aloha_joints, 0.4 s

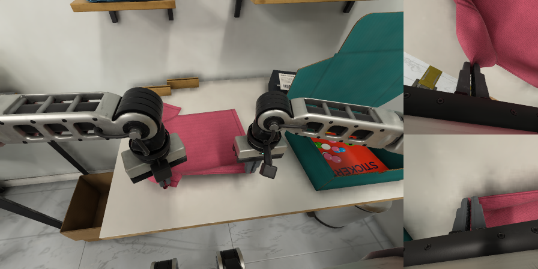R joints 57 51 -76 124 -112 92 -110, 333 -178 814, -3 0 -100, 1 100 0, 5. L joints 78 27 -91 122 -101 90 114, 308 53 861, -3 0 -100, 34 -94 -1, 4. Torso joints 377. Base. Head -8 50. Camera 116 -10 1246, 64 -9 -77, -14 -99 0
[1.362, 0.478, -1.589, 2.129, -1.763, 1.572, 1.995, 0.04, 0.994, 0.892, -1.321, 2.160, -1.957, 1.602, -1.917, 0.04, 0.377, 0.000, 0.000, 0.000, -0.139, 0.874]

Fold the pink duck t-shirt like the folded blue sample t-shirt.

[1.290, 0.473, -1.653, 2.191, -1.892, 1.550, 2.187, 0.06, 0.954, 0.906, -1.349, 2.191, -2.031, 1.567, -1.885, 0.06, 0.377, 0.000, 0.000, 0.000, -0.139, 0.874]
